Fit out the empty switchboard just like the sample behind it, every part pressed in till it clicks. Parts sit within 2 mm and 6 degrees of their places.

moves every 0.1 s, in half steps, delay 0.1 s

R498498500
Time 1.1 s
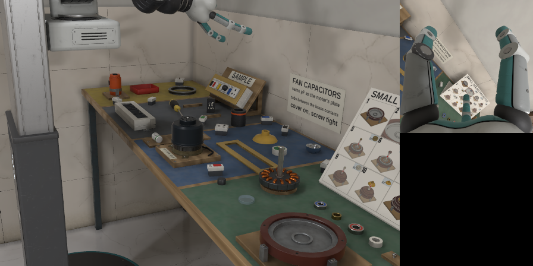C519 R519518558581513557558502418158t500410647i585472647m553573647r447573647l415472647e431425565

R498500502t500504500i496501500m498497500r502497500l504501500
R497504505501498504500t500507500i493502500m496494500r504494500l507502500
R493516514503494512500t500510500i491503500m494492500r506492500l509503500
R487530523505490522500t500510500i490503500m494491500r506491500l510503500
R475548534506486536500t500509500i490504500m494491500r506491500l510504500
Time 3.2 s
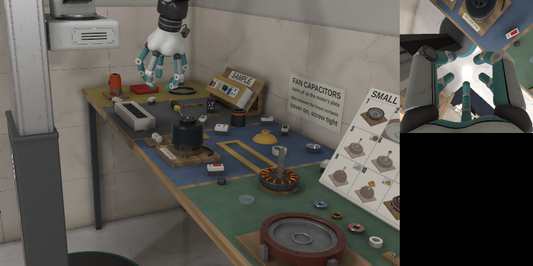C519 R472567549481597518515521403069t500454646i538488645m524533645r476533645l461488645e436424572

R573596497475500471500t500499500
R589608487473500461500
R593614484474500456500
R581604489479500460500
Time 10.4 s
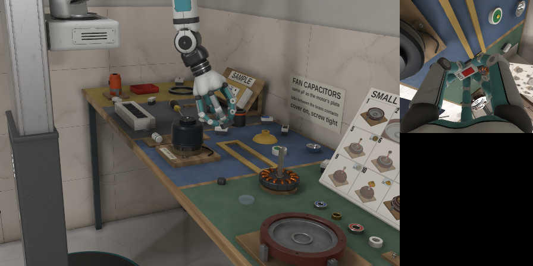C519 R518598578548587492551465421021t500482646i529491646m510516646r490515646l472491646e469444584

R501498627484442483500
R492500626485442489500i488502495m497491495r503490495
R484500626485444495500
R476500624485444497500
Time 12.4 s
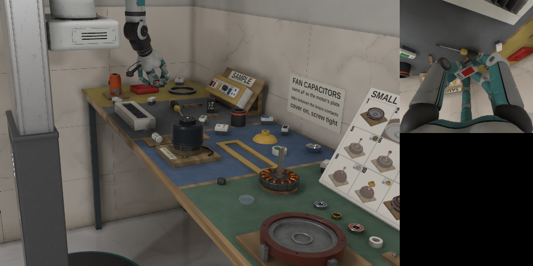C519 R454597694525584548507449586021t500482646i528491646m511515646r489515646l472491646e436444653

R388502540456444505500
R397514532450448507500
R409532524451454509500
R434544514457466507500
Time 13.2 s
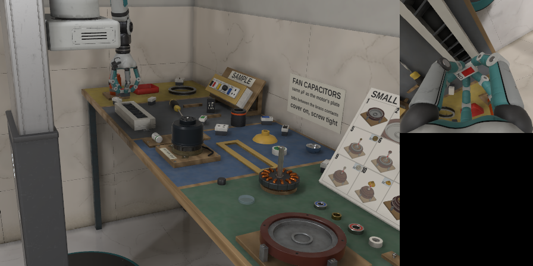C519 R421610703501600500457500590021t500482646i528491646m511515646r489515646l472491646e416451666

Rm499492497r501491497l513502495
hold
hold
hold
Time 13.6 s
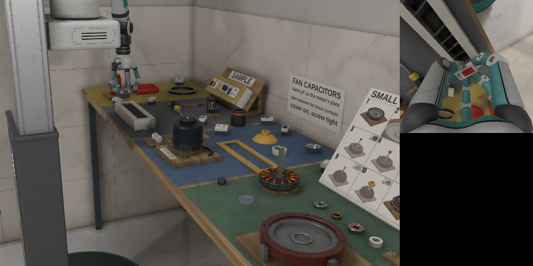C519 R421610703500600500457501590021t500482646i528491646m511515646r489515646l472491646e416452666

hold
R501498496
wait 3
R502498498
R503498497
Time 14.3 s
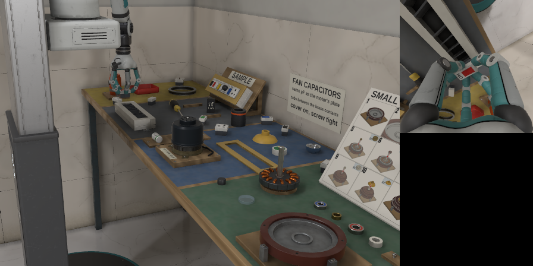C519 R421610703500600500457500590021t500482646i528491646m511515646r489515646l472491646e416452666

R507498494500498500500
R511500494
R511508494
R510516492
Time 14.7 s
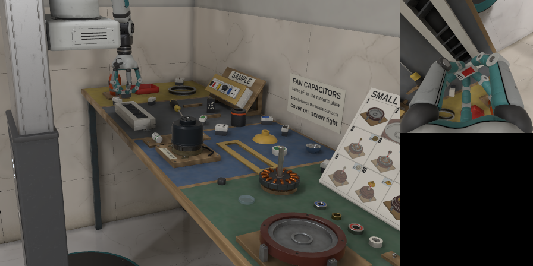C519 R422610702500600500456500590021t500482646i528491646m511515646r489515646l472491646e417452666

R507522494500498500500
R502524498
R500520498
R499514496
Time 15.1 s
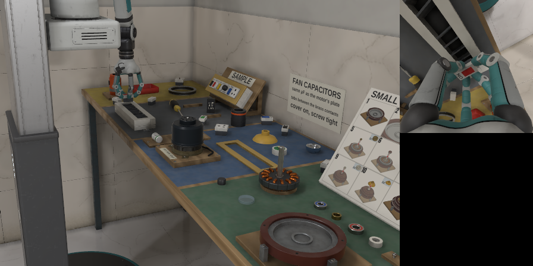C519 R424615702500600499455501589021t500482646i528491646m511515646r489515646l472491646e418456669

hold
hold
hold
hold
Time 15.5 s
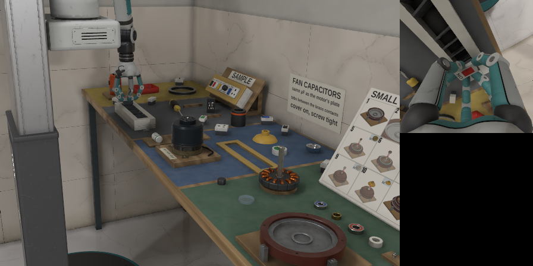C519 R424617701500600499455501589021t500482646i528491646m511515646r489515646l472491646e419458670

R500500498
R498502498
R498504498
R500506498
R500508498
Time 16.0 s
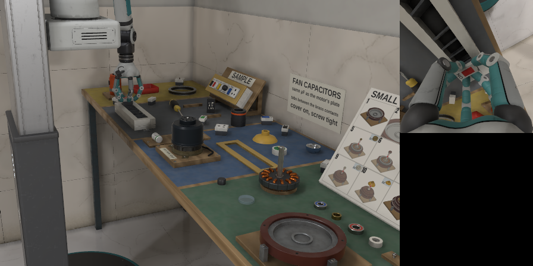C519 R424618702500600499455501589021t500482646i528491646m511515646r489515646l472491646e419458670

R499510496
R500510498i487502495m500493497r501492496l513502494
R500512498
R500498498
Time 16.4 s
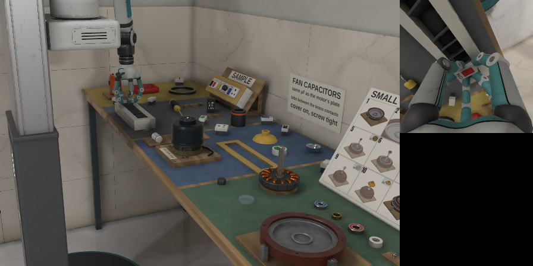C519 R424620701500600499455501589021t500481647i528491646m511515646r489515646l473491646e419460671

hold
hold
hold
hold
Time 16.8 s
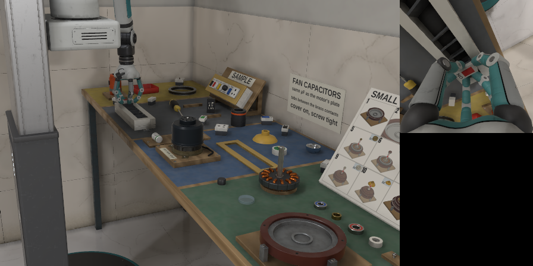C519 R424620701500600499455501589022t500481646i528491646m511515646r489515646l472491646e419460671

hold
Ri488501495r501493497l512502495
Rt500505498i494501498m500497499r500496499l506501498
Rt500499500i500500501m500501500r499500500l500500501
Ri501500500l499500500
Rm501501500r499501500
Rt500500499i501500499l499500499
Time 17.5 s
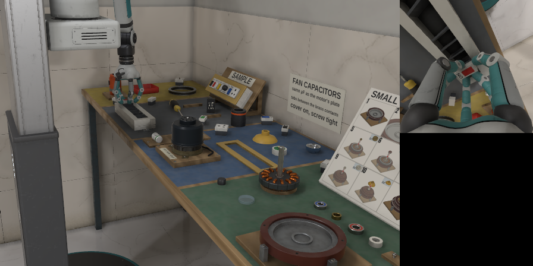C519 R424620701500600499455501589024t500480647i530490647m511517646r488516647l471490647e419460671

Rt500499500m502501500r499501500
R500494498t500494500i505498500m504504500r496505500l495498500
R500488498t500487499i508497500m507509500r493509500l491497500
R499480496502498500500t500486499i511496500m508511500r492511500l489496500
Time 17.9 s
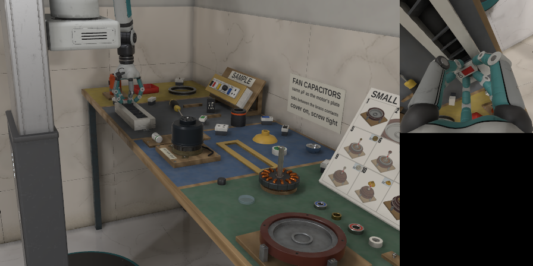C519 R424619702500600499455501589031t500476647i532490646m514519646r486519646l468490646e419460671

R500472498506496499500t500486500i512496500m508512500r492512500l488496500
R502470508514484497500t500488500i512496500m508511500r492511500l488496500
R502474518520468496500t500489500i512496500m508511500r492511500l488496500
R504480528521452491500t500489500i512496500m508510500r492510500l488496500
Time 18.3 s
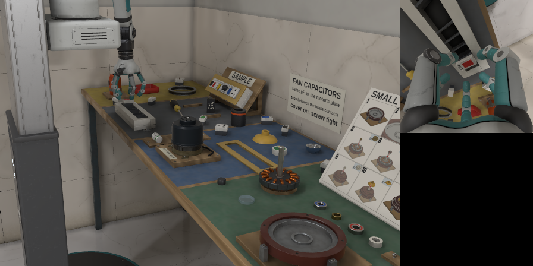C519 R425614703501600507447495585063t500459646i546485646m523532646r477531646l455485646e418455668

R505486534522442487500t500490500i510497500m507509500r493509500l489497500
R504490530518446488500r496506500l494498500
R503492522514456489500i502499500
R503498514509470492500i499500500l501500500
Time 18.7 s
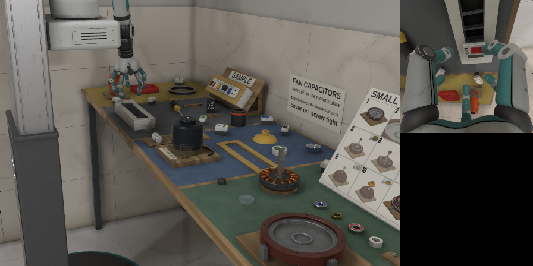C519 R426611711504597522418491556086t500449646i556482646m530541646r470541647l444482646e418453667

R501506506505484495500
R500514502i497501500l503501500
R502518498
R501522496500500498500i497501500l503501500
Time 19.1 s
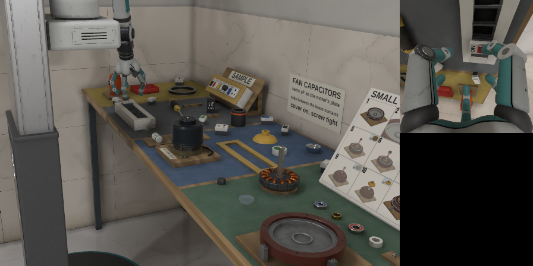C519 R426613712504597525412492546088t500448646i554482646m531542646r470542646l446482646e418454668

R499524494i498501501l503501500
R499530496i498500502l503501500
R502534500i499500503l503501500
R503534503i501499505
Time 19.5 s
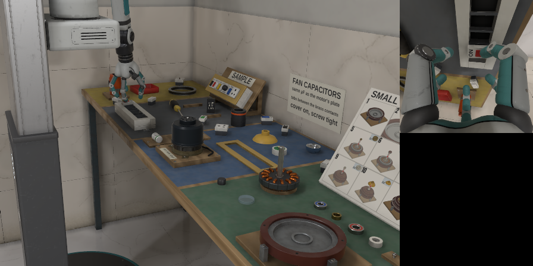C519 R426617711504597523412493546088t500448646i549484643m531542646r470542646l449483646e418457669

R501526504i505498506
R501526506i507497507
Ri509497508
Ri511496508
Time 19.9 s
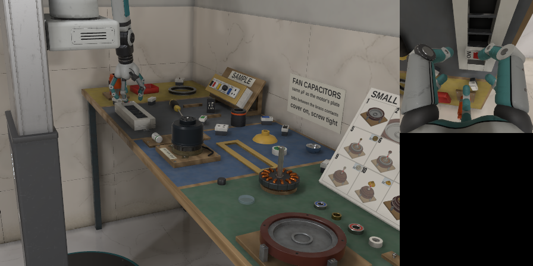C519 R425617710504598521412494546088t500448646i545485642m531542646r470542646l450484646e418458670

Ri513496509
Ri515495508
R504516507
R504500507i516495507
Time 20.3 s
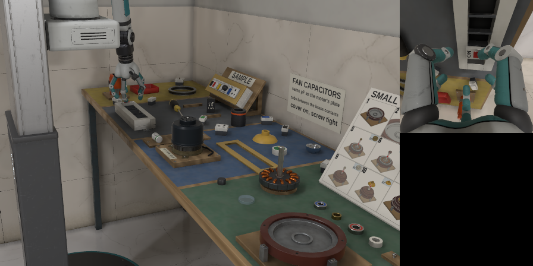C519 R425617710504598520412494546088t500448646i546485645m531542646r470542646l450484646e418458670

R503464503518502498500i515496505
R502422498524504497500i507498503
R497406497533514499500t500504500i505499497m498497500r502497500l503501500
R494428499540526504500t500507500i504499496m496494500r504494500l507502500
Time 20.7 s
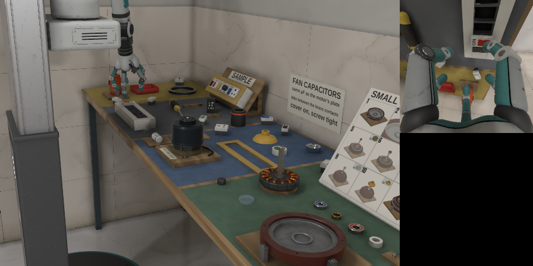C519 R426605712506595531413490548088t500448646i559481651m531542646r470542646l450484646e417450664

R491462508544540513500t500510500i503499496m494492500r506492500l510503500
R489488517544552525500t500505500i498500498m497496500r503496500l504502500
R487498523536558535500t500504500i493502499m497497500r503496500l504502500
R485500524523560542500t500503500i490503500m498498500l503501500
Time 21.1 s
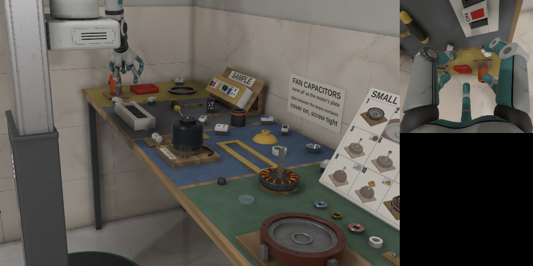C519 R424598715509582556436461566071t500457646i560480647m526536646r474535647l458486646e416445661

R485498524514558546500i489504500
R484500522510558547500i489504500
R486500521508558547500i489504500
R485500524507558550500i496501500r501499500
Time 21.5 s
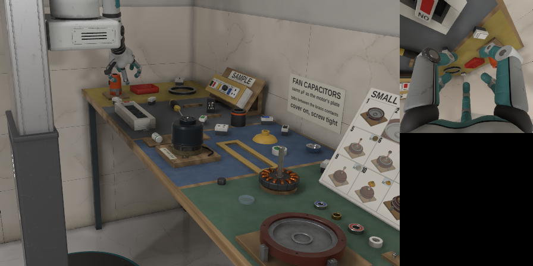C519 R421598720508579561480441579067t500459646i549484647m524534646r476533647l460487646e413448664

R483514524507558550500t500504499i497501499m497495499r504495499l505502499
R482532522506558548500t500499500i499500500m500499500r501500500l501500500
R486548519503552544500t500499500i495501500r499501500
R487558517502544536500t500498501m501502501
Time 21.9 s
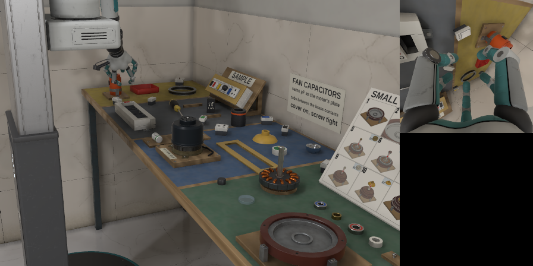C519 R417603727506579561544443569062t500461646i544486646m523531646r478531646l463488646e411452667

R490550510493530526500i499500500r499501500
R495530503483516516500i498501500
R500512500485508507500
hold
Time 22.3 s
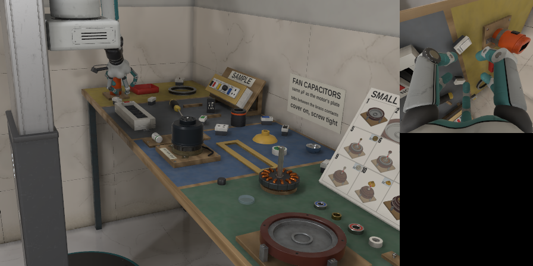C519 R415612729504584554566457562066t500459647i540487646m524533647r476533646l462487646e411460672

R500498498498500500500
hold
hold
R498500500496500501500
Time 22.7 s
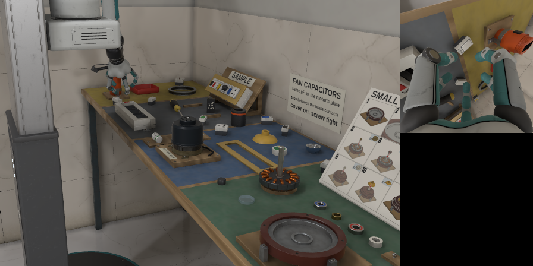C519 R415613729504585553566458562066t500459647i539487646m524533647r476533646l462487646e411460672

R495502505488500503500
R488506513476500503500
R482512520460502505500
R477518525450502505500
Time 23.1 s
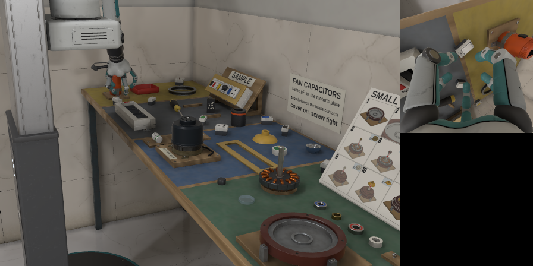C519 R413614731503591541567468567066t500459647i539487646m524533647r476533646l462487646e410460672

R475522526446502505500
R478522521451502502500
R485518514467502501500
R493512504484500501500
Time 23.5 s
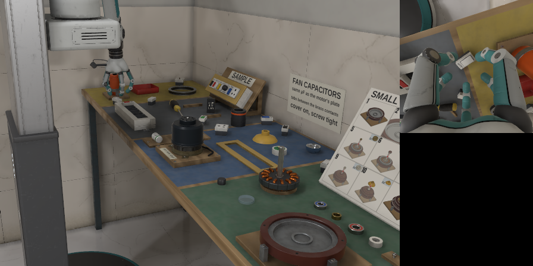C519 R408620736500600505569496572066t500459647i539487646m524533647r476533646l462487646e407469677

R498504498494500501500
R500500498
hold
R499500496500500500500
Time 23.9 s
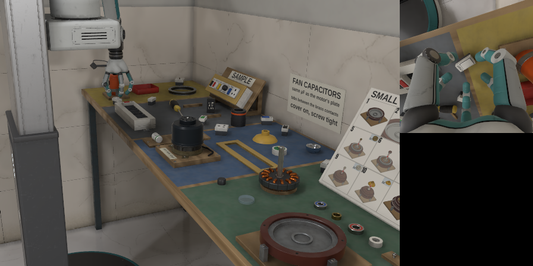C519 R408621736500600500569500572066t500459647i539487646m524533647r476533646l462487646e407474679

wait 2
R500500498
R500504498
R499510496
R499516496
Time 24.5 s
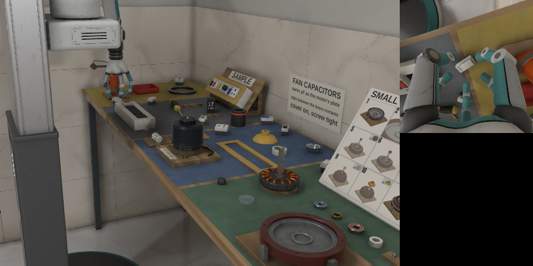C519 R408622736500600500569500572066t500459647i539487646m524533647r476533646l462487646e407474679

R499520496
R500520498t500502500i499500500m499498500r501499500l501501500
R500514498t500504500i496501500m497496500r502497500l504502500
R500504498t500504499i495502499m497496499r503496499l504502499
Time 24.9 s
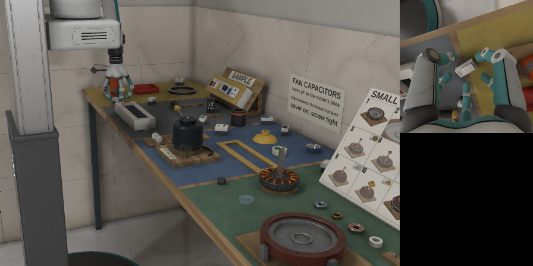C519 R407626736500600500569500572065t500460647i539487646m524533647r476533646l462487646e407478680

R500500498t500501500i499500500m499499500r500499500l500500501
Rt500501500i498501500m499499500r501499500l501500500
Rt500503499i497501499m497496499r502497499l503501499
Rt500501500i500500501m500499500r500500501l501500500
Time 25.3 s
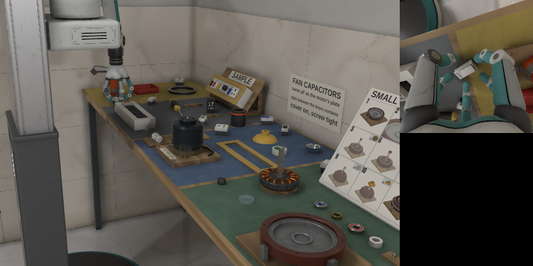C519 R407627736500600500569500572058t500463647i536488646m522530647r478530646l464488646e407479680

Rt500502500i498501500m499498500r501499500l502501500
Rt500500501i501500501r500501501l499500501
R499494496t500504500i497501500m498497500r502497500l503501500
R501478496504500499500t500505500i496501500m497497500r503496500l504501500
R503458493508496500500t500505500i495501500m497497500
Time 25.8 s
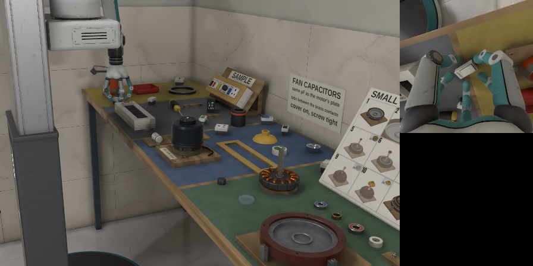C519 R407627736500600500569500572052t500466647i534489647m520527646r479529647l466489646e407478680

R510428481518486498500t500505500i495501500m497497500r503496500l504501500
R518404468528476496500t500505500i496502500m498496500r503496500l504501500
R519414463525474495500t500505500i495502500m498496500l504501500
R516450470517478494500t500505500i495502500m498496500r503496500l504501500
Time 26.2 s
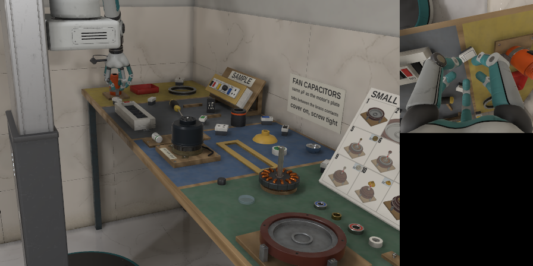C519 R410610732501599516559486579041t500473646i528491647m517523646r483524646l471491646e408462673

R511474477513482493500t500505500i495501500m497496500r503496500l504501500
R512480479511482494500t500505500i495501500r503496500l504501500
R513478477509482494500t500505500i495502500m497496500r503496500l504501500
R513476475509482494500t500505500i495502500m497496500r503496500l504502500
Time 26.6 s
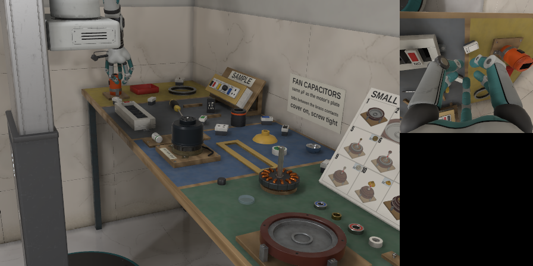C519 R413604727502596526546476585030t500479647i523492647m514519646r486520647l475492646e409452667

R511476475511482494500t500505500i495502500m497496500r503496500l504502500
R517482466510474490500t500505500i495502500m497496500r503496500l504502500
R527488447508458482500t500505500i495502500m497496500r503496500l504501500
R534494431501448477500t500505500i495502500m497496500r503496500l505501500
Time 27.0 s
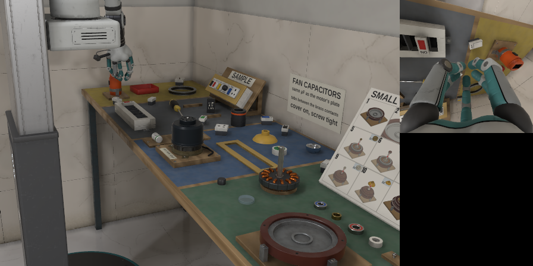C519 R417600721503594534527467590019t500485647i518494647m511515647r489515647l480494646e411446662

R535500427489444478500t500505500i494502500m497496500r503495500l505501500
R528504433480444482500t500505500i494502500m497496500r503495500l505501500
R519508453481460490500t500505500i494502500m497496500r503495500l505502500
R513510473485478495500t500505500i493502499m496495500r504495500l505502500
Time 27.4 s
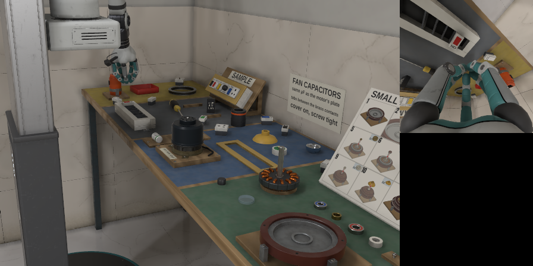C519 R423600706504596527484474595008t500490647i512497648m508511647r492511647l485495647e415443658

R510510481487486497500t500505499i492502501m496495499r504495499l505502500
R506508482487488499500t500505499i491502500m495493501r505494501l506502499
R504508483490486500500r505494501l507502499
R504508483490486500500i492502498m495493500l508503500
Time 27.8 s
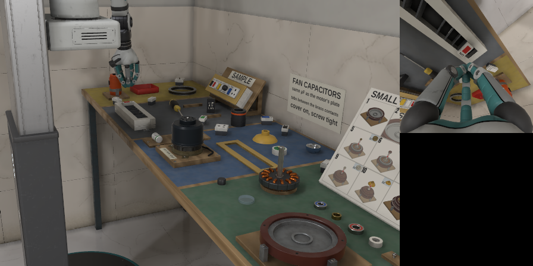C519 R425603702504598518472484595004t500492648i511497652m506509650r493508650l487496648e417444659

R506508482488486501500t500504498l509503501
R508516482486486501500t500506497i489503496m494491496r507492496l508503497
R508532482482484502500i488503495m493491495r507492495l508502493
R505538485480486504500i489503495m494491495r506492495l507502492
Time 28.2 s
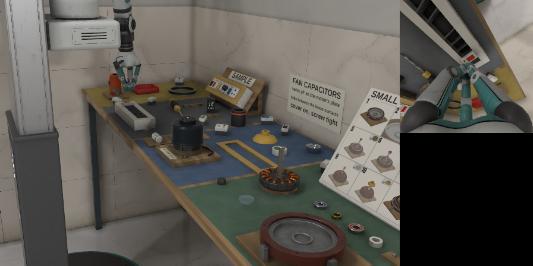C519 R426606698502600508462493592002t500492649i510497652m506508652r494507651l489496652e419446661

R502528491486494503500r505493496l507503494
R501514496t500506496i490504495m494491495r506493496
Ri490504495m493491495l508503495
Ri490504495r506492495
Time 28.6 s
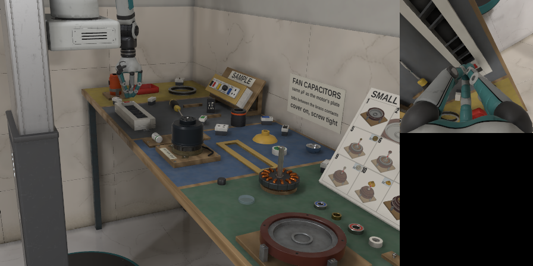C519 R427612696500600500457500590002t500493648i509498651m505508651r494507651l488496649e420452665

Ri490504495m492489495r506491495l509503495
hold
R497496503506502499500t500503497i493504496m493491495r505493496l506503495
R490492512520512498500t500490500i506500501m502502499r497505500l495499498
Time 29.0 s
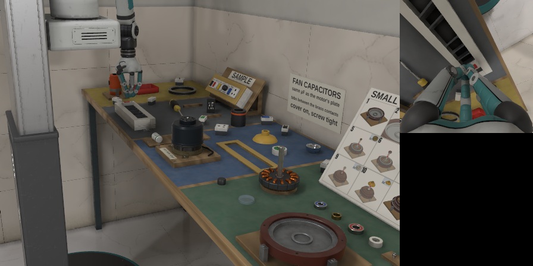C519 R427612696500600501458500591001t500493648i509498651m504509651r493506651l488495649e420452666

R487488517526518496500t500473500i525494500m513517499r486520499l479494499
R488490513518516498500t500466499i533492496m518525497r481527496l473493498
R492492510510512500500i530492495m517522495
R496494511508510500500t500487498i519493495
